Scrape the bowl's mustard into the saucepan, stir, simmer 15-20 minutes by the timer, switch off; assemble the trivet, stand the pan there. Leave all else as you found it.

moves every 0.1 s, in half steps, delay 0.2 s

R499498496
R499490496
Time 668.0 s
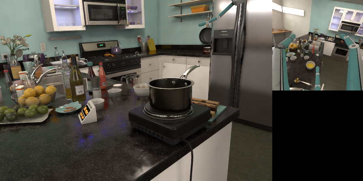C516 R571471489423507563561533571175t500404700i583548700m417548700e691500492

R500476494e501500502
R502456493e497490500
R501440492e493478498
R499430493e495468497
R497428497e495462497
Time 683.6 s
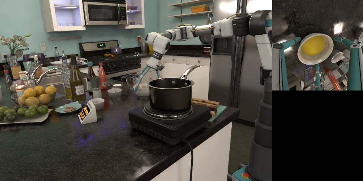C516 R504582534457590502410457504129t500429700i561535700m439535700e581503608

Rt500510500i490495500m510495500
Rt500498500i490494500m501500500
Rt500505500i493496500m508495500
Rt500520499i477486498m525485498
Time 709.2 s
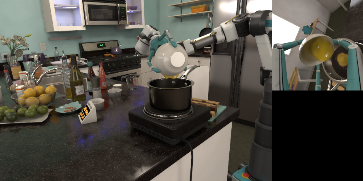C516 R529526428521526406495597525107t500441698i550531699m448534699e567536564

R508490485529500507500
R508490481541500510500
R508490479547500511500
R506492482541502510500
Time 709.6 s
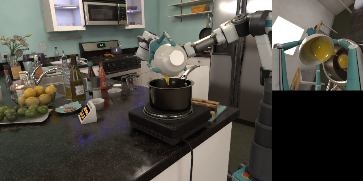C516 R530526427521528406494596527107t500441698i550531699m448534699e565531563

R505494492518502504500e485458490
R501498506490500497500
R500502518469500493500
R498502522457500490500
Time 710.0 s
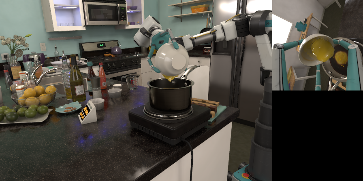C516 R530526425519546413490589545107t500441698i550531699m448534699e561522561

R498502520455500492500
R500500516461500492500
R504498504486500497500
R505494492514500503500
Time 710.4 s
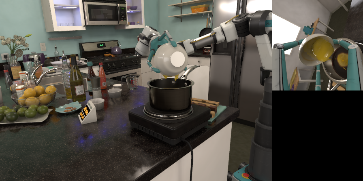C516 R530526428521525405495597524107t500441698i550531699m448534699e567535565

R508488483535500508500
R508490479545500511500
R506490480545502511500
R506492484535502510500
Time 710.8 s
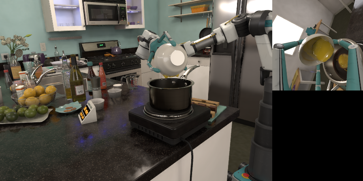C516 R530526427521531407494595530107t500441698i550531699m448534699e564528563

R502496496512502503500
R501500508484500496500
R498502518465500492500
R498502524453500489500
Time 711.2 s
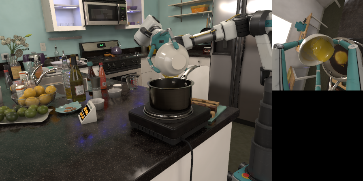C516 R530526425519546413490589545107t500441698i550531699m448534699e561522561

R498502522453500489500
R500502518457500492500
R501500512470500495500
hold
